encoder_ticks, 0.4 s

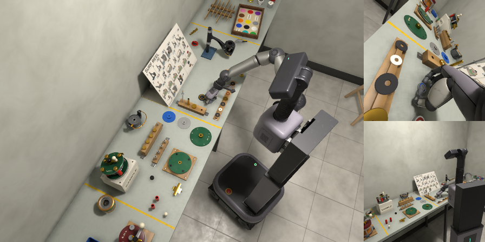R joints 102 38 53 100 -54 -28 -47, 467 -17 2, 0 0 -100, 15 99 0, 9, tips 15 23 91, 16 53 92, 5 37 56, -8 34 51. Torso joints 699. Base. Camera -141 798 1515, 36 -34 -87, -68 -73 0
3209,2478,2652,3183,1435,1724,1511,9,15,23,91,16,53,92,5,37,56,-8,34,51,699,0,0,2048

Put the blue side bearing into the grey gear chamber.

3261,2481,2633,3204,1424,1710,1542,0,15,31,88,17,44,88,6,37,54,-8,34,49,699,0,0,2048
